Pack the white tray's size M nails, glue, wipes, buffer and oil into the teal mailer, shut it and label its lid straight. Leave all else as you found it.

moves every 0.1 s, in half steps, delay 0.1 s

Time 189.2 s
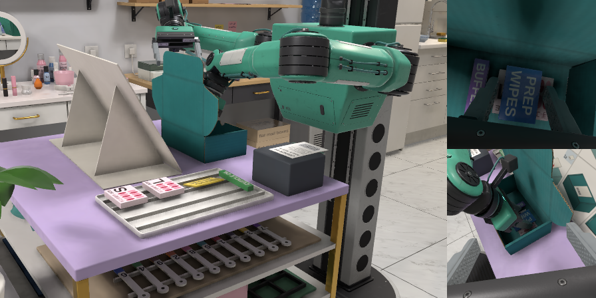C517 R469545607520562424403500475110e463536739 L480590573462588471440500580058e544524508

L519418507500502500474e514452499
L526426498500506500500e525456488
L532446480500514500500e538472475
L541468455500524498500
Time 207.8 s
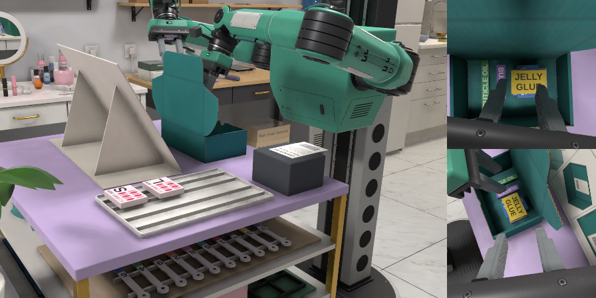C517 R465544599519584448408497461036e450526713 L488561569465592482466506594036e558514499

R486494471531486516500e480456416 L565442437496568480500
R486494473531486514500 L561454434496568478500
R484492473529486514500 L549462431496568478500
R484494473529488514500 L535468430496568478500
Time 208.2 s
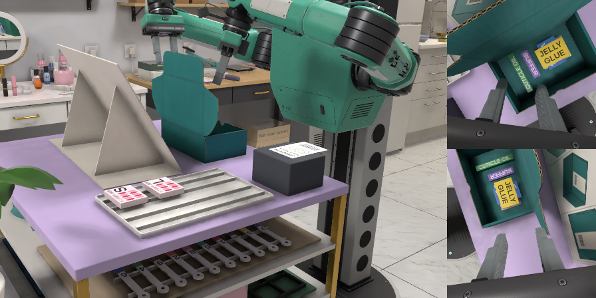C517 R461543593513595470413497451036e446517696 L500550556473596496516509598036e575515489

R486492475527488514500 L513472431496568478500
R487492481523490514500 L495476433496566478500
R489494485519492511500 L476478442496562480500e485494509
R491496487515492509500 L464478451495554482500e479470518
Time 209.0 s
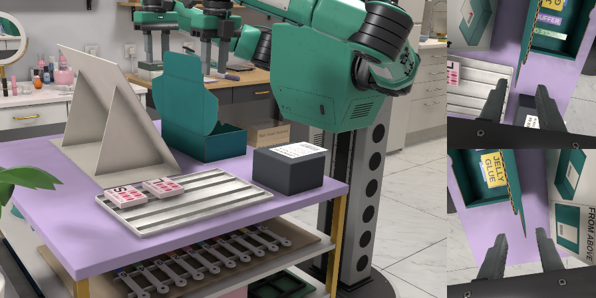C517 R456541586502600497420500440036e447509677 L495541534498600503580500560036e575510491

hold
hold
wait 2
L502500502
hold
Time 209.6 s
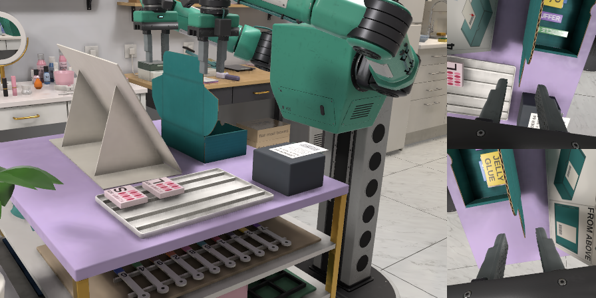C517 R456541586502600497420500440036e447509677 L495541534498600503580499559036e575510491

L502498502
hold
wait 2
R502498498 L502498500
R500498496 L500498496 B499499500
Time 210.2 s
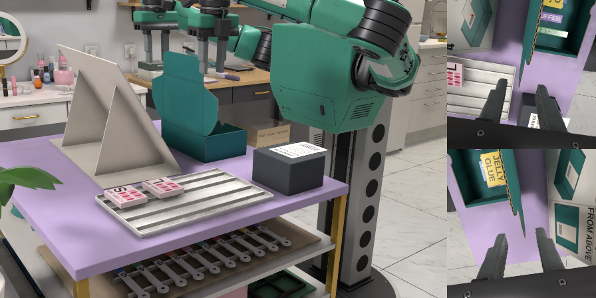C517 R456541585502600497420500440036e447509677 L494541534498600503580499559036e575510491

R500500494 L498498494 B497498500
R499498492 L499500492 B495497500
R499498490 L499498490 B494496500
R497498486 L499498486 B494495500
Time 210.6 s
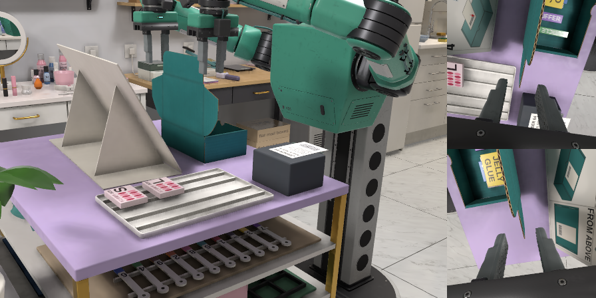C517 R456541585502600497420500440036e448509677 L494541534498600503580499559036e576510492

R495498484 L495498484 B493495500
R493498481 L493500481 B491494500
R496498480 L496498480 B490493500
R496498478e504492476 L496496478 B490493500
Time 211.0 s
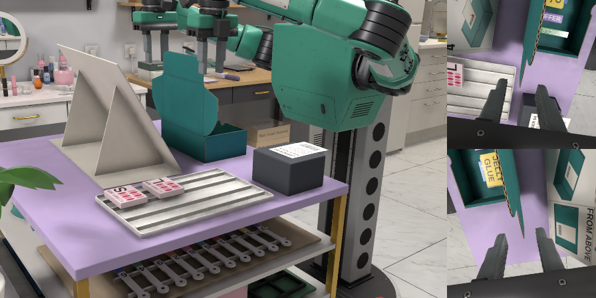C517 R456541585502600497420500440036e449509678 L494541534498600504580499559036e577510496

R492498475e504494472 L494498475 B489493499
R492498471 L492500471 B488492499
R492498473 L492500471 B487491500
R492496473 L492498473 B487491500
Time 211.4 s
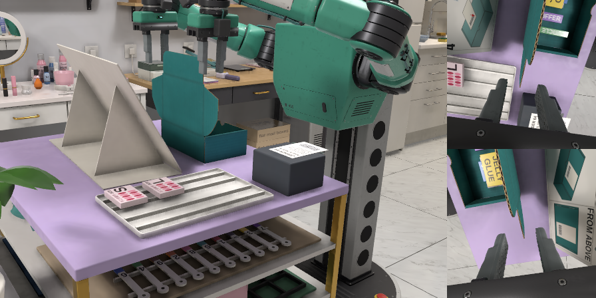C517 R456541585502600497420500440036e452508678 L494541534498600504581499559036e579511501

R490498471 L492498471 B486490500
R492498467 L490498469 B486490500
R490498469 L490498467 B486490500
R490498469 L490498469 B486491500
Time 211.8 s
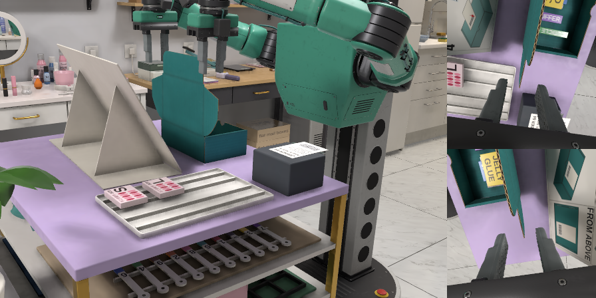C517 R456541585502600497420500441036e455508678 L494541534498600503581499559036e581512508

R490500469 L490498469 B486490500
R492500467 L490498469 B486490500
R490498469 L490498469 B486490499
R490498471 L490498471 B486491499
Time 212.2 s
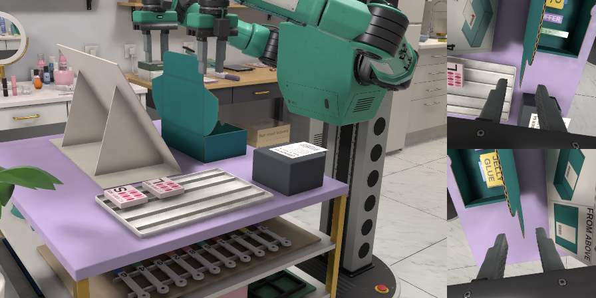C517 R456541585502600497420500441036e459508678 L494541534498600504581499559036e582513515

R492498471 L492498471 B486491500
R492498471 L492498473 B487491500
R492498473 L494498473 B488491500
R492498477 L492498475 B489492500
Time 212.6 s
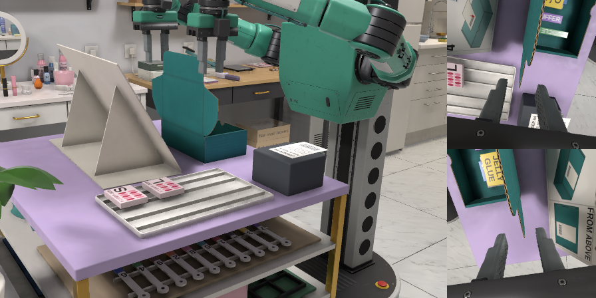C517 R456541586502600497419500441036e463508678 L494541534498600504581499559036e584513522

R494500477 L492498477 B489493500
R494498477 L494498479 B490494500
R495498482 L497498482 B491494500
R495498484 L497498484 B492494500
